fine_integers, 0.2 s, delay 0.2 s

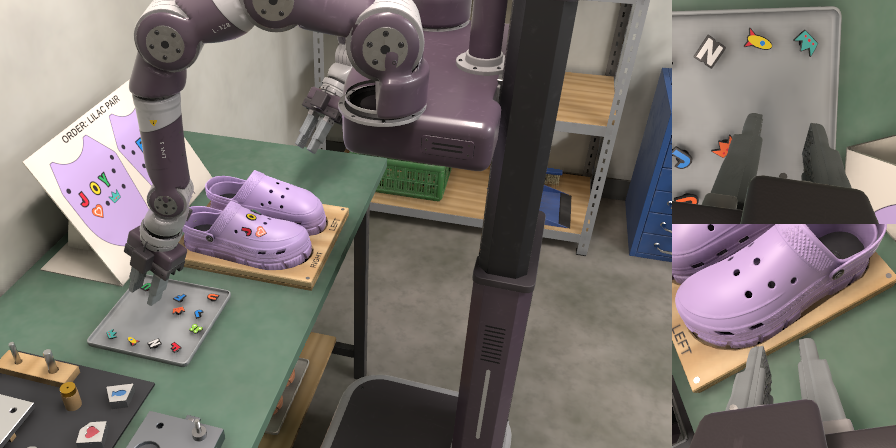R 329 -182 141, 28 65 -70, 94 -33 7, 24. L 463 307 79, 33 10 -94, 93 -21 31, 33. Base. Camera -174 1099 903, 26 -77 -58, -95 -31 -1
32940,-18220,14083,-20895,-15227,-9255,2400,46257,30676,7926,22852,18821,4865,3296,0,0,0

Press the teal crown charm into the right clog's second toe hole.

32936,-18225,14067,-20893,-15231,-9261,2400,48826,33803,6294,22480,20668,2646,3296,1,-1,3
